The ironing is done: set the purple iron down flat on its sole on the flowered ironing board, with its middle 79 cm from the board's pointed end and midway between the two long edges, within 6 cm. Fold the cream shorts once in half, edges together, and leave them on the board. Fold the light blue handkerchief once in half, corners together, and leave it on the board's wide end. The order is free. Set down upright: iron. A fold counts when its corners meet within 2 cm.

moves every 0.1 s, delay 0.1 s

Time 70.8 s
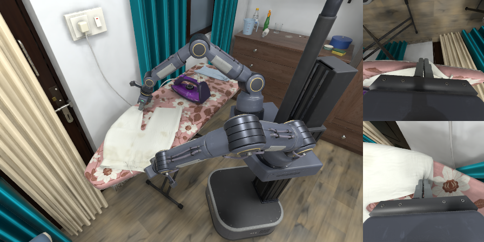C542 R437688491462593505512500599002e522588484 L469694384470587540419500441002e542592344

R512494502 L507483503500501500500
R516492504500501500500 L509483503
R521493506500502500500 L511487504500502500500
R526496508500503500500 L514492505500503500500
R530498510500504500500 L515496506500504500500
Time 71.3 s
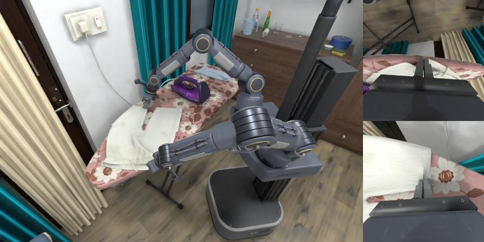C542 R445686492463593505514500599002e526582485 L473687386471587541418500443002e547586344

R533499510500505500500 L517498507501505500500
R534499510500505500500 L518499507501505500500
R533499510500505499500 L517499506500505500500
R534499510501505499500 L518500506500505500500
R533500510501505500500 L518500506500505500500
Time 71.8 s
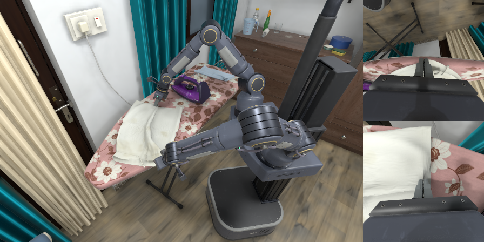C542 R461686498464593508523500597002e534573486 L481686389475586543413500450002e550583343

R530500508500504500500 L515499505500504500500
R526499508500504500500 L513499505500504500500
R518499506 L510500504
R512500503500501500500 L506500503500502500500
R506500502 L503499502
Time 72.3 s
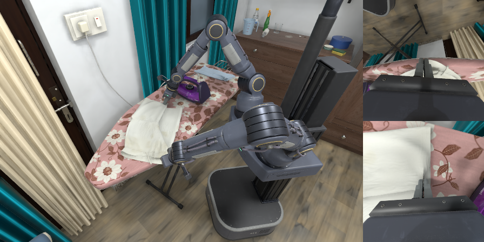C542 R474686501464593511529500596002e540568486 L487687391477586545411500455002e552582341

hold
R501499500
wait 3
R501499500500501500524
hold
R501500500500500500500
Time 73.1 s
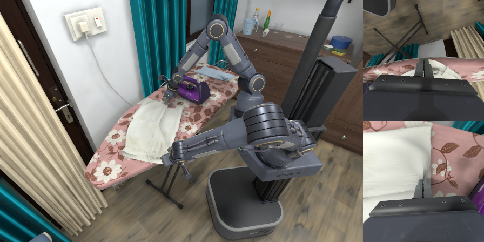C542 R475686502464593511530500596002e541567486 L488687392478587545410500456002e552581341

hold
hold
hold
R501497500
R501494500
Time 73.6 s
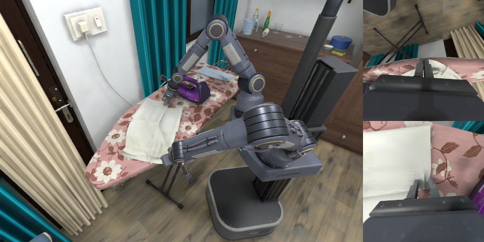C542 R475686502464593511529500596026e541567486 L488687392478587545410500456002e552581341

R501490500
R502486499500501500500
R503483499500503500500
R505482498500507500500
R507486496499510499500
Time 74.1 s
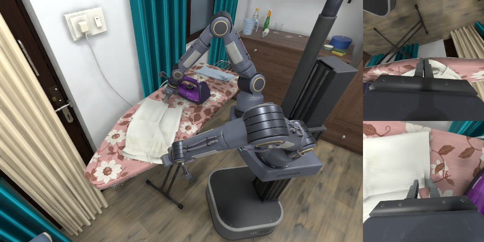C542 R476679502465593512532500595026e545564485 L488687392478587545410500456002e552581341

R510491494499514499500
R512495494499517500500
R513496493499519500500
R512496493499519499500
R512497493499519499500
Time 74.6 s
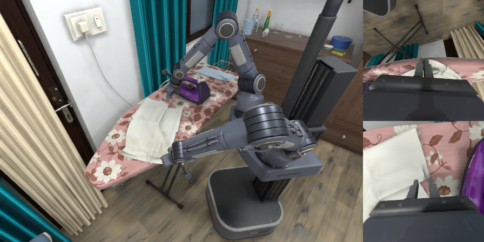C542 R480676499469593519555501583026e548562474 L488687392478587545410500456002e552581341

R513497493500519499500
R514497493500518499500
R514496492499519499500
R513497493499519499500
R513497493499519499500 L501499500
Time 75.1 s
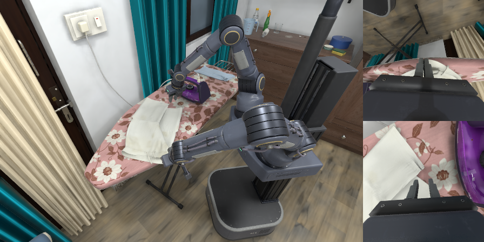C542 R488674494480594527582501557026e551563460 L488687392478587545410500456002e552581341

R513497493499519500500
R513497492499518500500
R514497492499518499500
R513497493499518499500
R511498494499516499500
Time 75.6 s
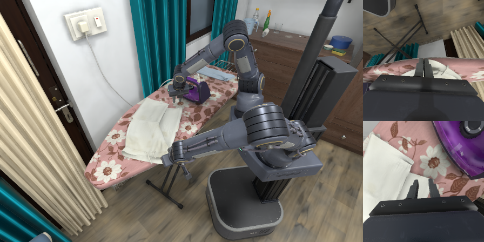C542 R494673491490595530596501529026e553565450 L488687392478587545410500456002e552581341

R509498495499512499500
R506498497500508500500
R504499498500505500500
hold
hold
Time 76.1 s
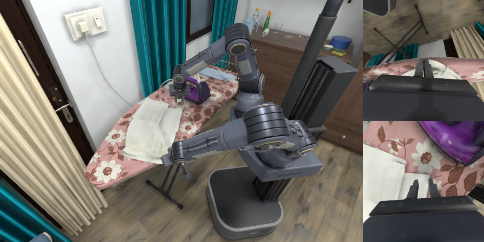C542 R497672488497595531600500508026e554566445 L488687392478586545410500456002e552581341

hold
R501504502
R502509504
R503516507500501500500
R504521508
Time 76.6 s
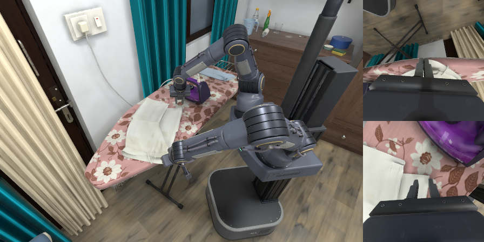C542 R498674489497595531600500509026e553567445 L488687392478586545410500456002e552581341

R504524508500501500500
R504525507
R503521505500501500500
R502514503
R501508501
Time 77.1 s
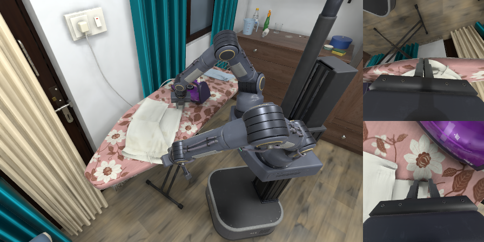C542 R499687492498595531600500506026e545572446 L488687392478587545410500456002e552581341

R501505501
hold
hold
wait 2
R502502500
R502502500500500500492
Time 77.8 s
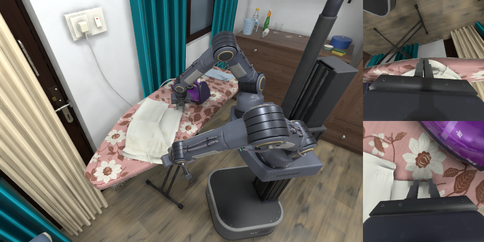C542 R499689492498595531600500506026e543574446 L488687392478586545410500456002e552581341

hold
R503501501500500500490
R504502501
hold
R504502500500500499492
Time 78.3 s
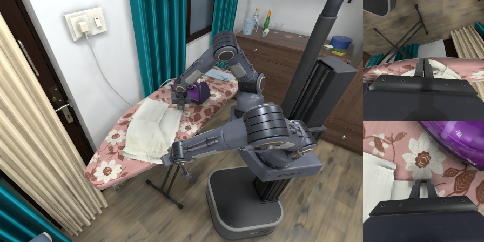C542 R499689492497595531600501507017e544573446 L488687392478586545410500456002e552581341

R505502501499500499492
hold
R504502501
R504502501
R505502501
hold
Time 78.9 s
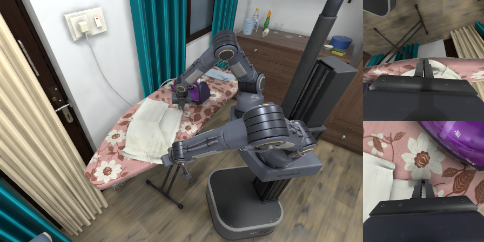C542 R500689492497595530600501507008e544573447 L488687392478586545410500456002e552581341

hold
R503502501
hold
R505500501501500499495
R509498500 L501498500
R514492499500500499500 L500496500500499500500
R519484498 L500495501
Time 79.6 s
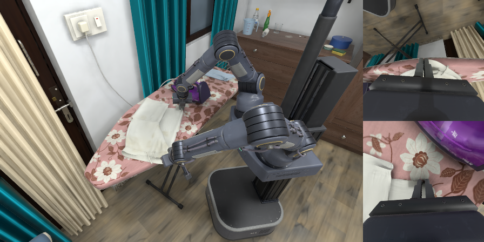C542 R501688492497595531600501507008e545572446 L488686392478587545410500456002e552581341

R522477498500501500500 L498492502500499500500
R522471496500501501500 L496489502500498500500
R517464496500501502500 L492486502499497500500
R508459496500502503500 L489483503499496499500
R497455498500502503500 L484480504499495499500
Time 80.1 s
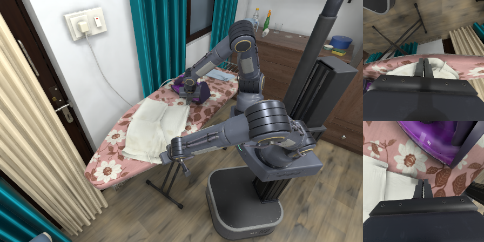C542 R511678491497595530600502506003e561563446 L486683392477587544411500454002e553579343

R486454500500503504500 L481478504499494500500
R477457504500503505500 L478478505499493500500
R471464508500503505500 L477480505499492499500
R464471514500503506500 L476483506499491499500
R460480519500503506500 L475487506499491500500
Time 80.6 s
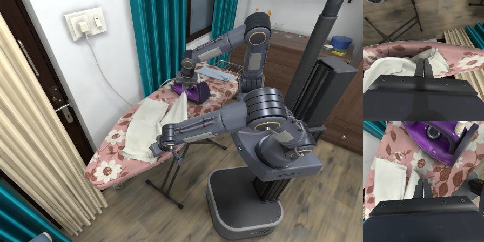C542 R505655491491595530600509501003e571558448 L476672394474588540417500444002e552575351

R457489521500503507500 L472490507499491500500
R457500521500504508500 L471496507499490499500
R457510521499504508500 L470500507499489499500
R460519520499504508500 L470505507499490500500
R462526520500503508500 L471509507499490500500
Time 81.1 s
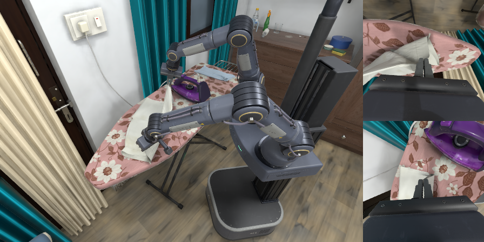C542 R480650502481593531598521494003e556562453 L460668398468589533429501429002e545578361

R463530520500503507500 L474511506499491500500
R467531519500503506500 L477512505499492500500
R469531519500503506500 L479514505499493500500
R471531518500502506500 L481515505499493499500
R472532518499502505500 L482515504499493499500
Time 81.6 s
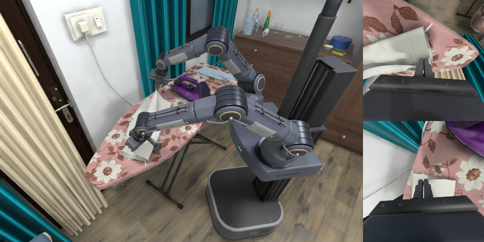C542 R461665512473591532594532488003e536574459 L446674401465590526441500419002e536588371

R475531516499502505500 L484514504500494500500
R479528513500502504500 L486515502500495500500
R484523510501502504500 L488514501499495500500
R489519507 L490512500499496500500
R494514505500501502500 L493508499500497501500
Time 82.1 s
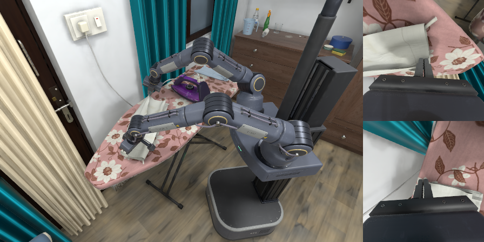C542 R448681520468589532591539484003e524587465 L437682403464591522450501414002e530599378

R496509504 L496505498500498501500
R499504503 L498503497
R501502502
hold
hold
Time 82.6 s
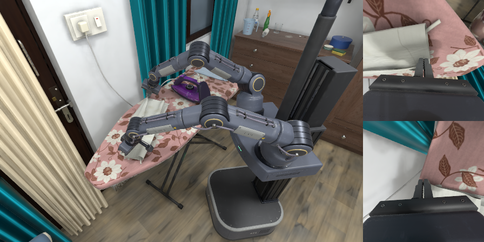C542 R445686521466589531590540483003e521591467 L434686404463591521452500412002e528603379

hold
R501499500500500500500 L501499500
hold
hold
hold
R501499499500500500500 L501499500
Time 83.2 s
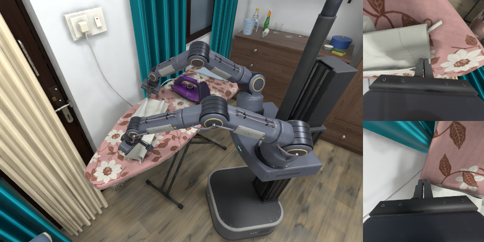C542 R445686521466589531590540483003e521591468 L434686405463590521452500412002e528603380

hold
hold
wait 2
R502499501500500500515 L502499499500500500528
hold
L501499499
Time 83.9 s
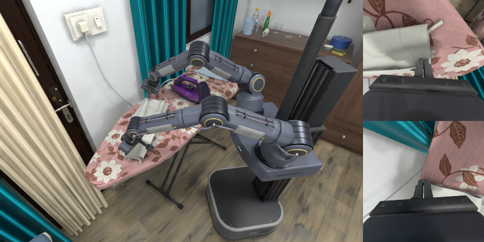C542 R445686520466589530590540483003e521590468 L434686405463591520452500412002e528603380

R501499500
hold
hold
hold
hold
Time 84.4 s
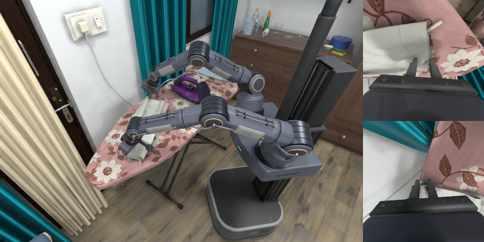C542 R445686521466589530590540483018e521591468 L434686405463591520452500412030e528603380

hold
hold
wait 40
R501497500501500500509 L501497498
R502494501502501501500 L501494495
R502489502502501501512 L501488493
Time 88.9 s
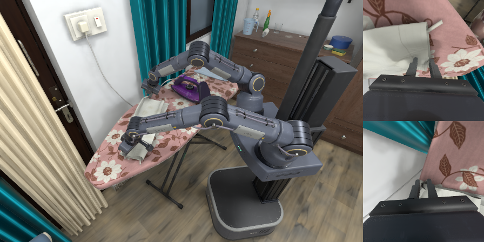C542 R445686521466589531590540483018e521591468 L434686405463591520452500412030e528603380

R502483501 L502483493
R504475500 L506475492
R508466499 L512469489
R515460497 L519462486
R521456497 L525459483
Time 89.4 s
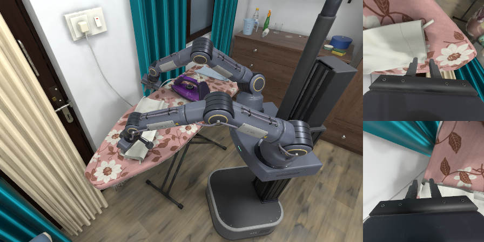C542 R446675521466588533590541483030e525585466 L436676401463590520452500412030e532595377

R522457497 L527461483
R521460497 L526465484
R517470498 L521473487
R511480499 L514482491
R506488500 L508489495
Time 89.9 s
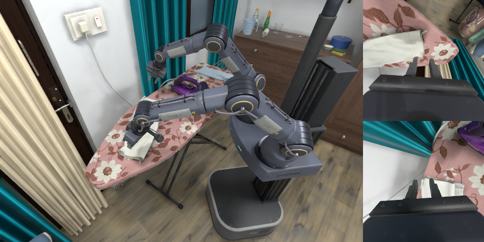C542 R456655520466588532590541484030e538571464 L449657393462590520452500412030e544578370

R503495499
hold
L501499500
hold
hold
hold
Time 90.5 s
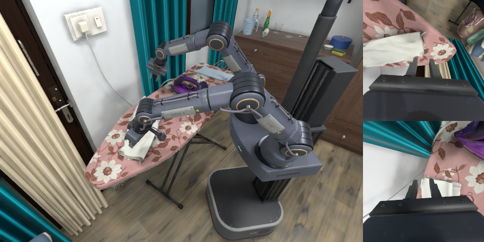C542 R458652520466588533590541483030e540569464 L450654391463591520452500412030e546576369

R501499499
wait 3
L505499496500498500505
L510499492500496499510
L518497486500494499500
L525496481499491499512
L533496474499488499500
